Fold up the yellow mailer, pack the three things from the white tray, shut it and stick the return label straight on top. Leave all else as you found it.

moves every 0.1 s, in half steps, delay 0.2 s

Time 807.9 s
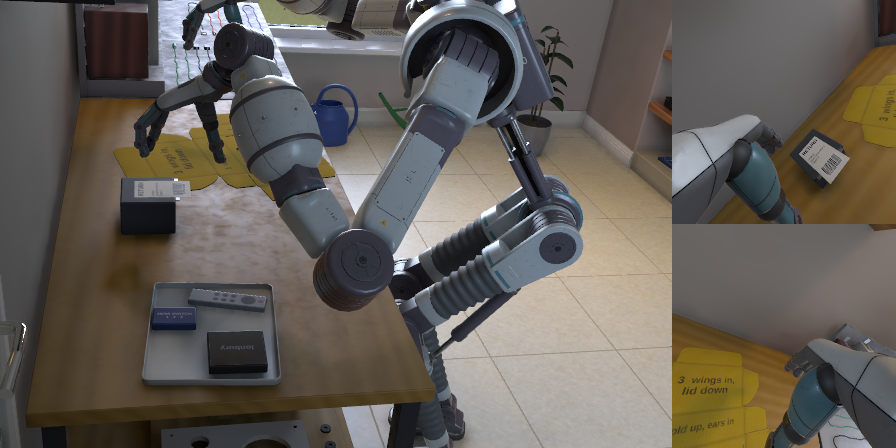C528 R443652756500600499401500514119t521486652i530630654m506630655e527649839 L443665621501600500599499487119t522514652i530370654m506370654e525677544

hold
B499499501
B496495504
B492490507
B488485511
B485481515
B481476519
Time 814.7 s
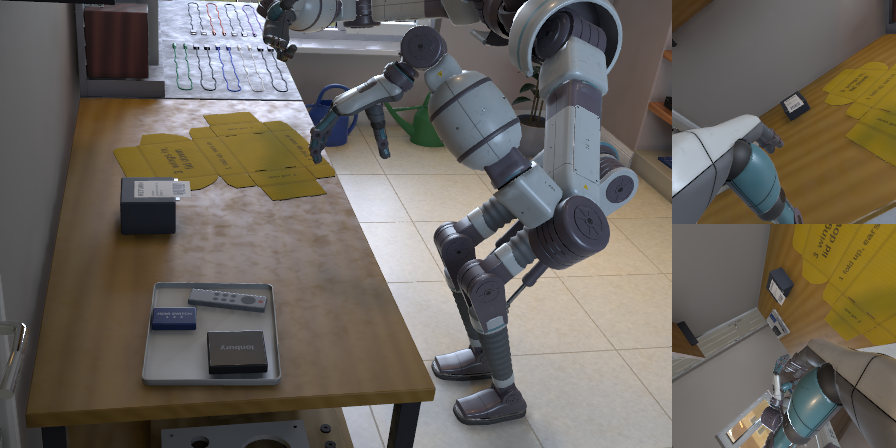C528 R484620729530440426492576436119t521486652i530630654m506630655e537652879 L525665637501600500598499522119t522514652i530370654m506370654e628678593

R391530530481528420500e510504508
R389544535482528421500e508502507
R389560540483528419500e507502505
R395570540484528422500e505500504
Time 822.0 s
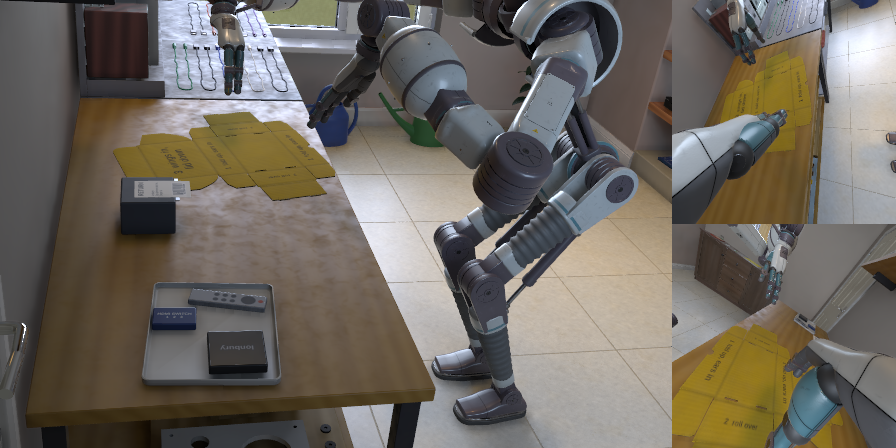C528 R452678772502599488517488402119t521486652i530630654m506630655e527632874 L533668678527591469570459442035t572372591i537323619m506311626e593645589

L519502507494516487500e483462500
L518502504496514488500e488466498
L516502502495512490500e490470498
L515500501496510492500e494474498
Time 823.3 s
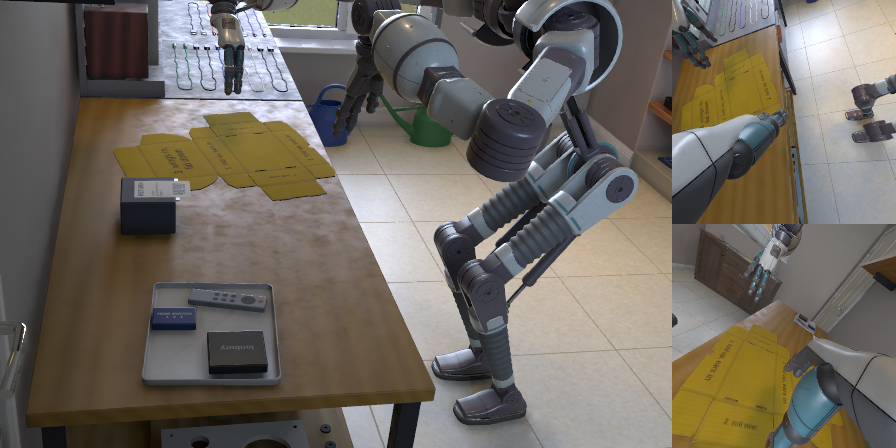C528 R452678772502599488517488402119t521486652i530630654m506630655e527632874 L540669679533584456550445433035t572372591i537323619m506311626e588632589

R434556460499500497500 L492598505
R434556460 L492596504e513538500
R442562466 L497594503501500503500e517536500
R452566474 L501586503e517534500
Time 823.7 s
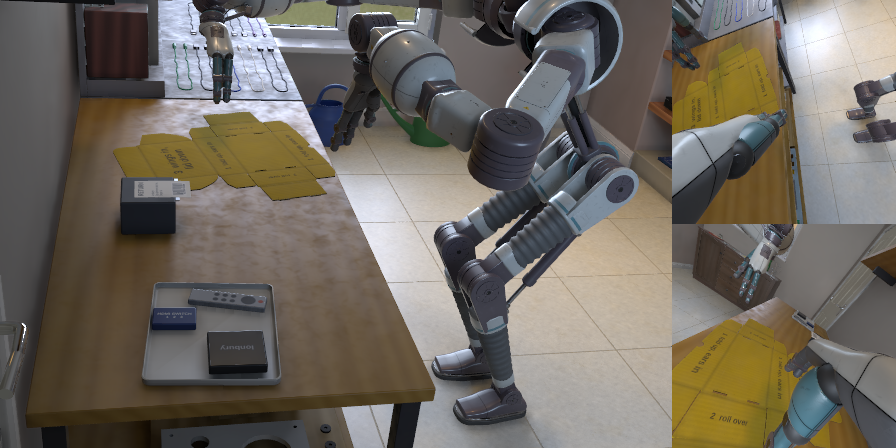C528 R441686766503599487517487402119t521486652i530630654m506630655e519636862 L539683680534583456550445433035t572372591i537323619m506310626e590640589

R471578485501500503500 L502564501
R488582493 L500538500
R498564499 L498522499
R500536500e501510496 L499518502
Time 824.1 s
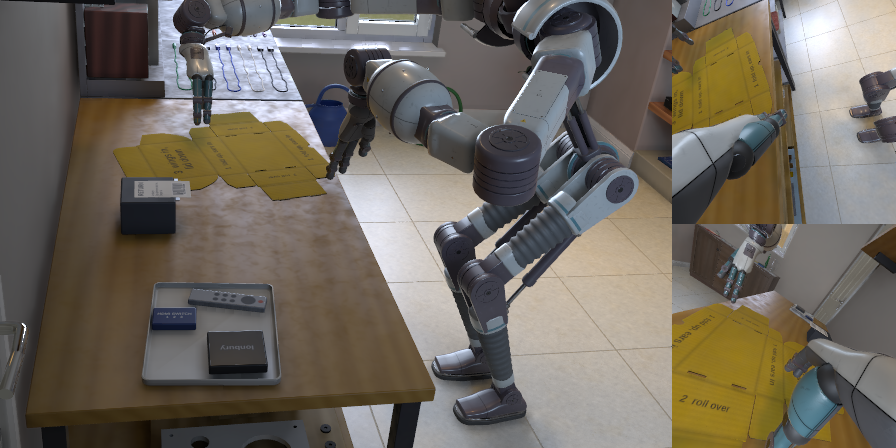C528 R433701761503599488517487402119t521486652i530630654m506630655e515643853 L539699680533584456551445433035t572372591i537323619m506310626e592645590

R500520500
R500518500
R500520500
L498506499
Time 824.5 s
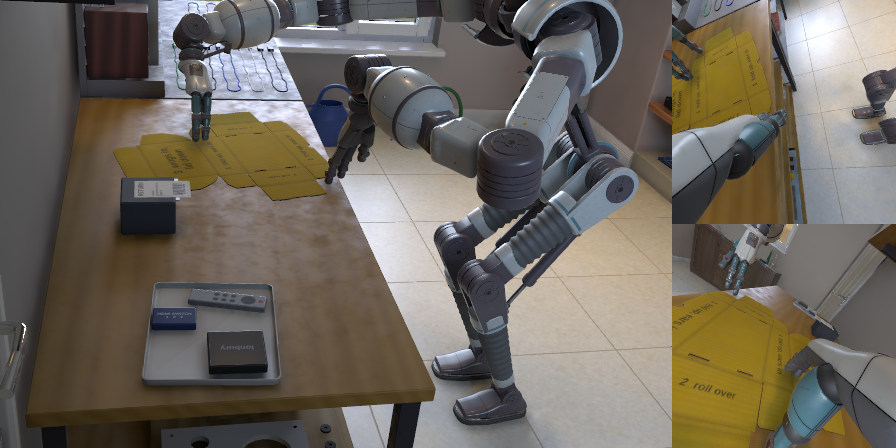C528 R433708761502599488517488402119t521485652i530630654m506630655e515644852 L539701680531585457552447433035t572372591i537323619m506310625e593646589

hold
Rt500502501
R502514501 L496504500
R521508491 L476502506
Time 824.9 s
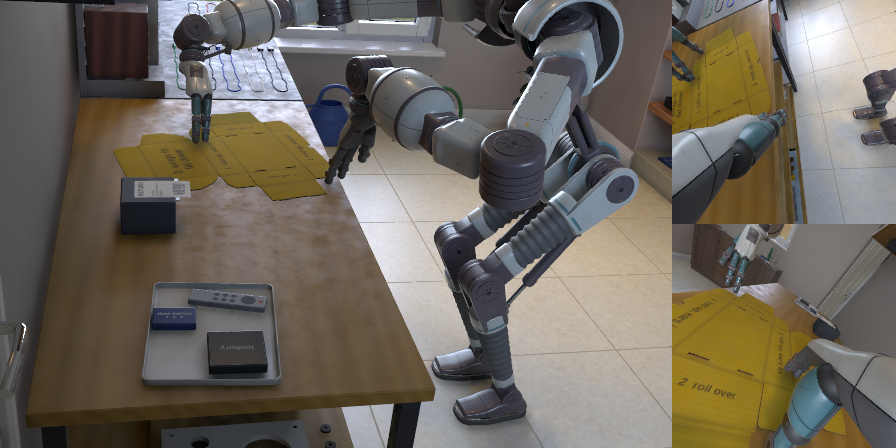C528 R433708761501599490517490402119t521485651i530630654m506630655e515644852 L539701680531585458552448432035t572372591i537323619m506310625e594646589

R536502479t501503501 L457498507
R527500478494504498500t503504502 L450498490496506494500
R510502485494510498500t503505502 L456500464497510497500
R500502489496514499500t503505502 L457502448498512499500m499501501
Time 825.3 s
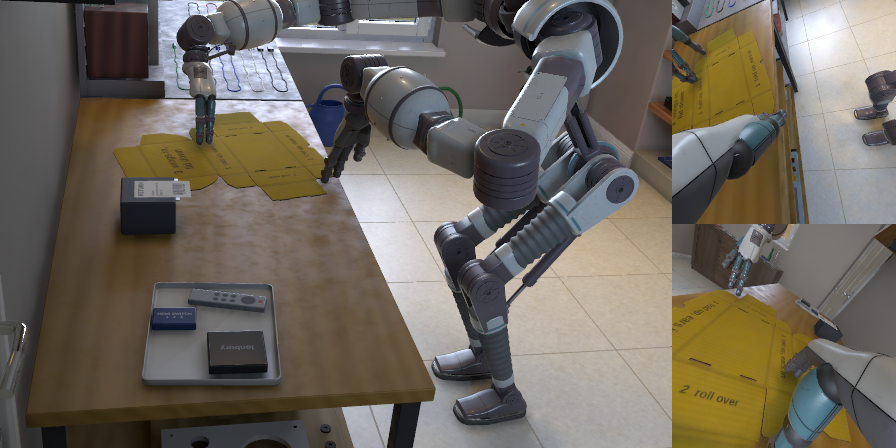C528 R437708758502599490517489402119t520484651i530630654m506630655e516644854 L534701681531585457551447432035t572372591i537323619m507310626e589646591

R498502489496514499500t503505502 L458502446498512499500
R496504488496512499500 L457500450496512499500m498501502
R495506490498512499500 L456500452496512499500m498501502e497484497
R498506489498514499500e504494508 L456502452496512499500
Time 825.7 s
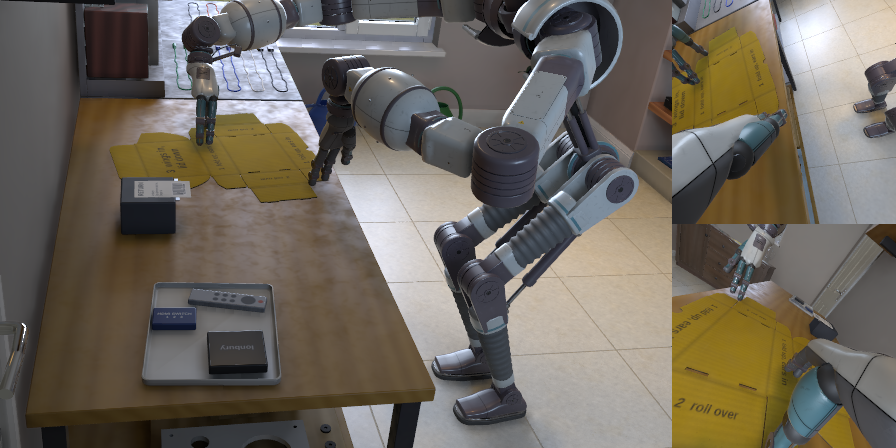C528 R437708756501599488508488401119t522486652i530630654m506630655e517645855 L525701671528585455544447428035t572372591i537323619m508310625e591645590

R499504487498514499500 L457502450498512499500m498502502
R499504487497514501500 L456502452498512499500m498502502
R499504487497512501500t501504501 L459500455498512499500m498502501
R494496493 L479492471m498501501
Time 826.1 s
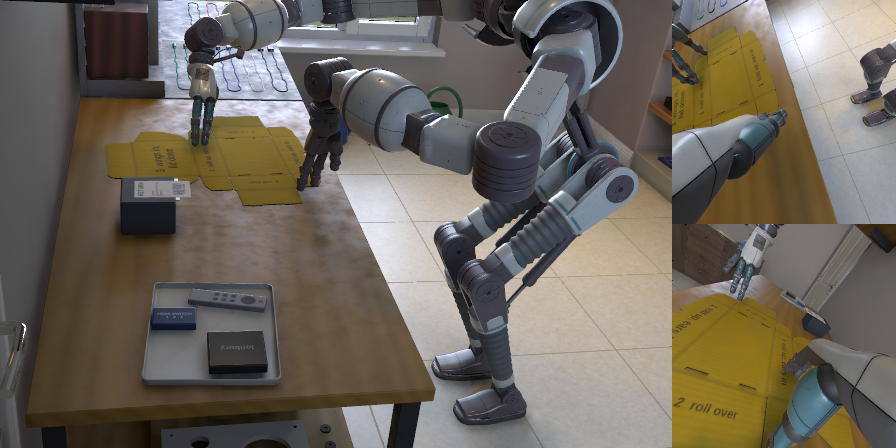C528 R436708754500599489499489401119t522486652i530630654m506630655e517643856 L516701661524585452537447424035t572372591i537323619m507310626e591642589

R493486497 L495484485
R514470486500502500500 L481472489
R540460466503502499500t499499500 L453466483m501499499
R565472452506500500500t499497499e500474511 L424476480
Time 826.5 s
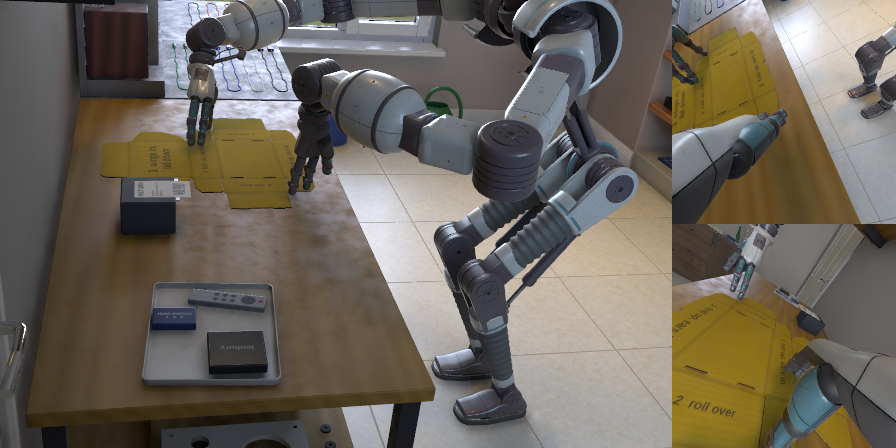C528 R435706752500599488495488401119t523489653i530630654m506630655e517642857 L512699656522584451534446423034t572372591i537323619m505311627e590641589

R575492447509500499500e499478508 L410490479
R582504445509500499500t499497499e497482503 L405500480
R582504445509500499500e496486499 L405500480
R582500445509498499500e494484493 L405498480
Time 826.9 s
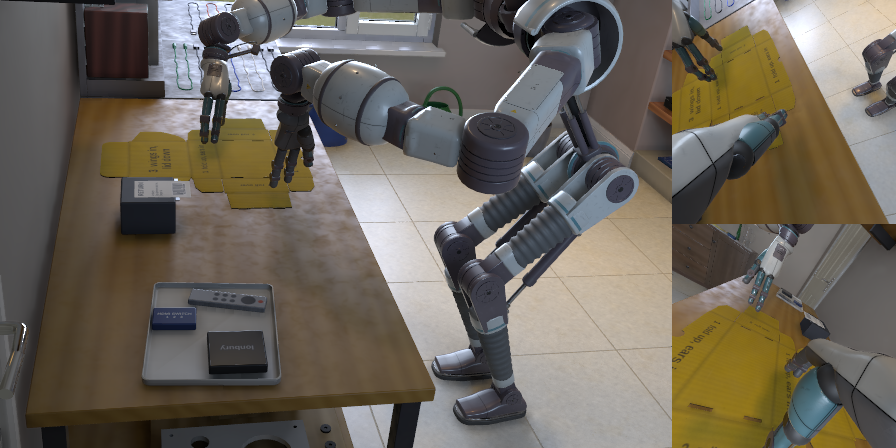C528 R449702743500600494494494400119t522487652i530630654m506630655e517637859 L497695652522584451534446423035t572372591i537323619m506310626e580640595

R579502448507498498500e492488488 L405500480
R551502466 L405500480
R519502488 L409500481
L442500489
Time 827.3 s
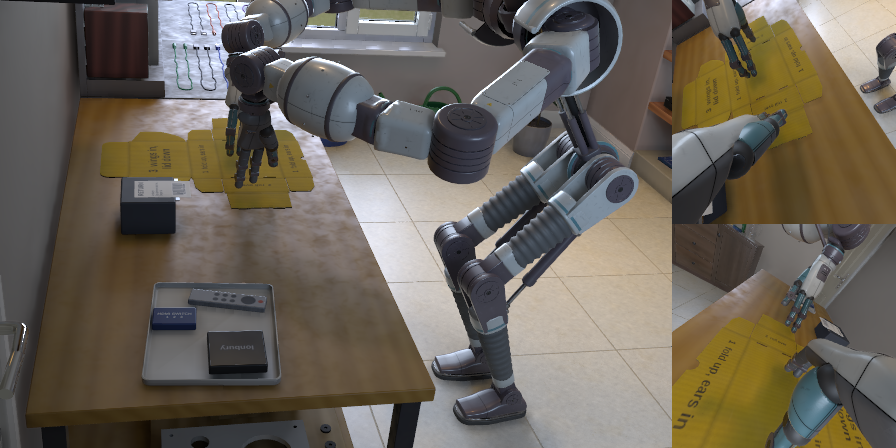C528 R465702732500600500495500400119t521486652i530630654m506630655e515635857 L477695647523584451534446423035t572372591i537323619m506310626e567639604

L478500496
R500498500500500500500
hold
hold
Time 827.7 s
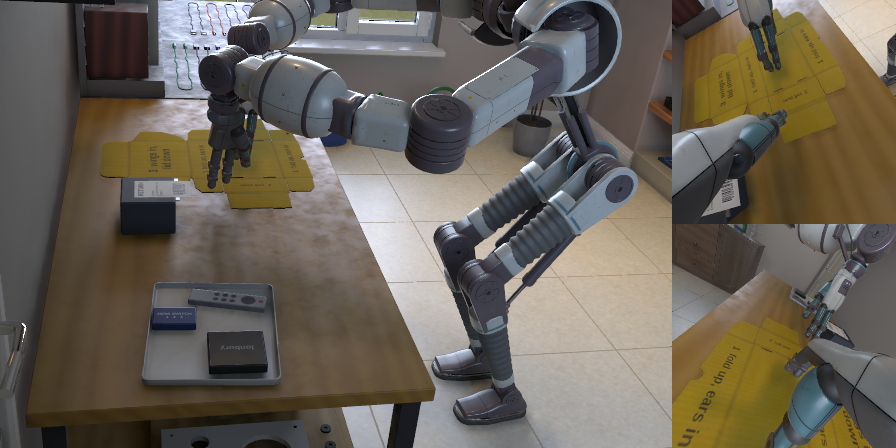C528 R466702732501600499495499400119t521486652i530630654m506630655e515635857 L467695645523584451534446423035t572372591i537323619m506310626e562639608

hold
R497504501 L497502501
L497502501
hold
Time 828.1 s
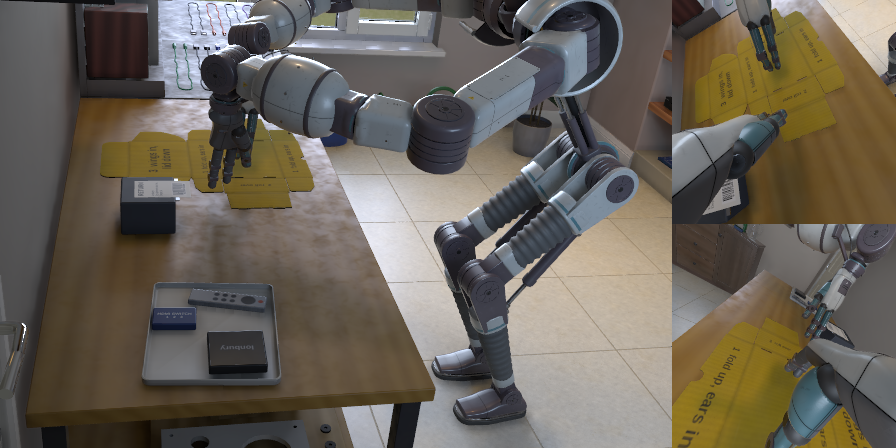C528 R466702731500600500495500400119t521486652i530630654m506630655e515635857 L467695645522584451534446423035t572372591i537323619m506310626e563639608

hold
hold
R506518502 L504514506e503498497
R509534503 L507526511
R509538505 L507528509
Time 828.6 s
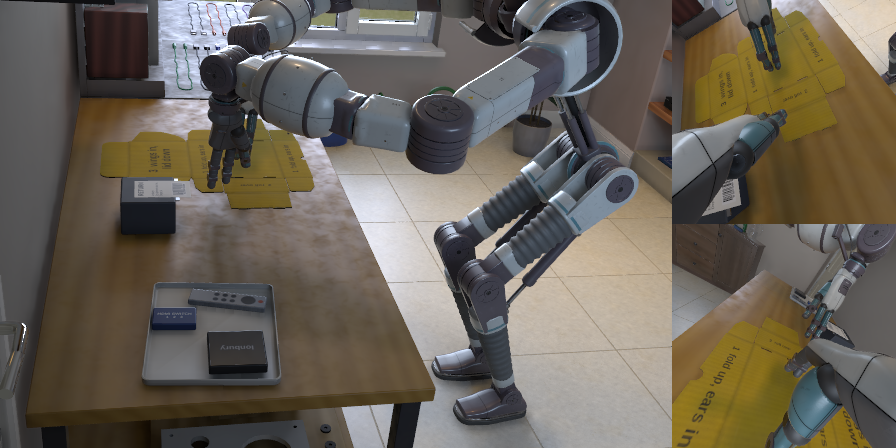C528 R466703731500600500495500400119t521486652i530630654m506630655e515635857 L467695645522584451534446423035t572372591i537323619m506310626e563639608

R501528503 L503522503
R500526500 L500520500
R500534500 L497520501
L497514501
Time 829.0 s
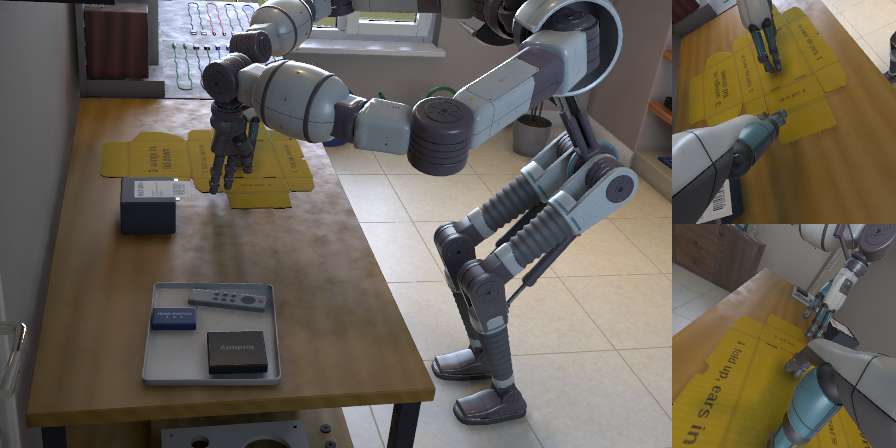C528 R467708732500600498495498400119t521486652i530630654m506630654e516638857 L468700647522584450534446423035t572372591i537323619m506310626e563641608

R501530503
Rm499501502 L497508497498502499500
Lm501500500
Rt501501500m499502502 L496506499
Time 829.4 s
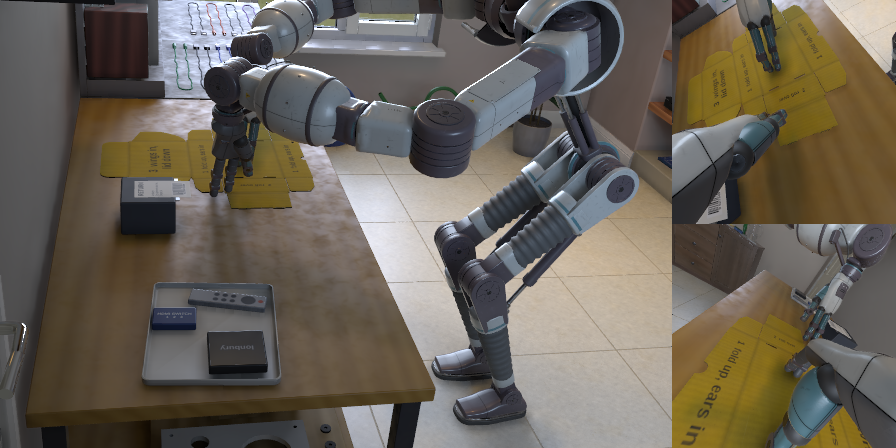C528 R467708732499600496494496400119t521486652i530630654m506629653e517639858 L469701647521585451535447423035t572372591i537323619m506310625e563642608

Rm499502502 L496506500m501501501
L495506509
R500530500t501501501 L494506517
L492506521m501500500
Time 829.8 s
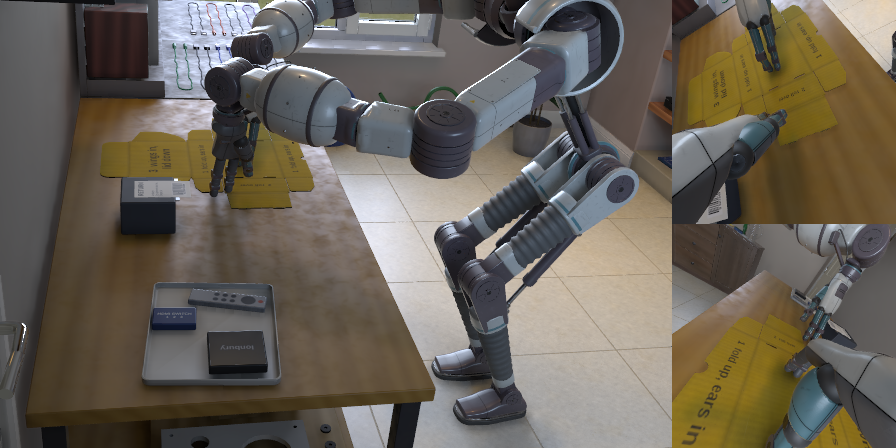C528 R467708732499600496494496400119t521485651i530630654m506630654e517639858 L468701647521585451534447423035t572372591i537323619m506311626e563642608

Rt502502501m498502502 L492506521
L493508514m501498498
Lm502496495
Rm499503502
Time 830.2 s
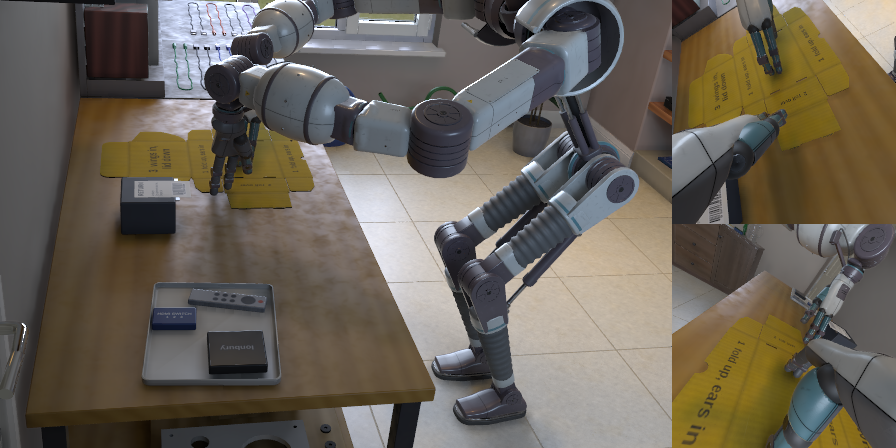C528 R467708732499600496495495400119t521485651i530630654m506629654e517639858 L468701651520585451535447423032t572372591i537323619m505315631e562642609

Rt502503501 Lm502494493
Rm499504501 L496510505m502492491
L496504505m502491490
L496498505m502490489
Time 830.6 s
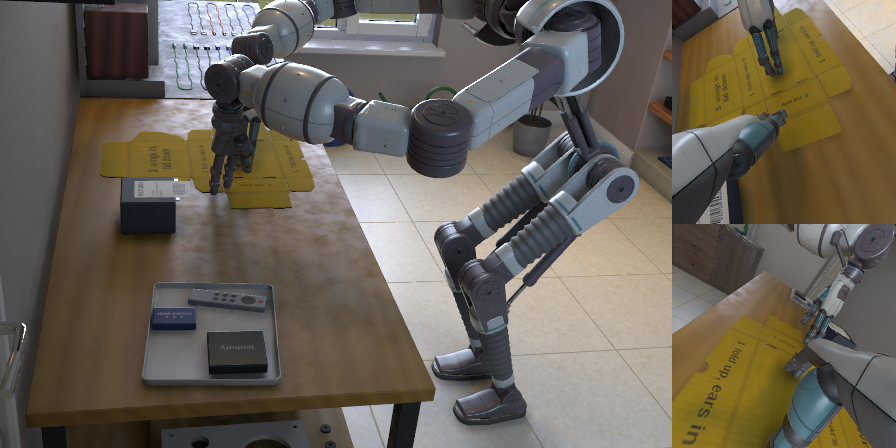C528 R467708732498600495495495400119t521486652i530630654m506629655e517640859 L468701651520585451535447423032t572372591i537323619m506316631e562642609

L495490507m502490488
Rt502503500m498504500 L495482509m502490488
L493474512
Rm498504500 L493470514m503491490
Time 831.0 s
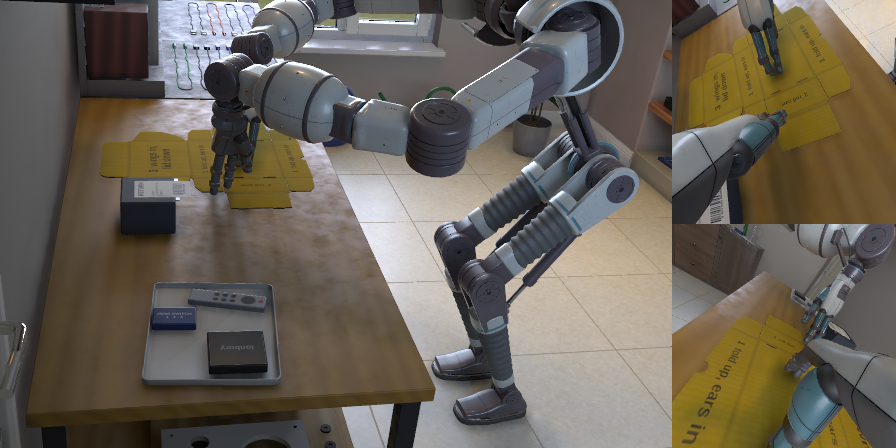C528 R467708732499600495495495400119t521486652i530630654m506630655e517639859 L468699651522584450535445424033t572372591i537323619m506314630e561641609

Rt502504501 L492470516503502499500m503491489
Rt502505501m498504501 L494472517m503490488
L493472519m503489486e490484505
L493476519m503489487e490482505
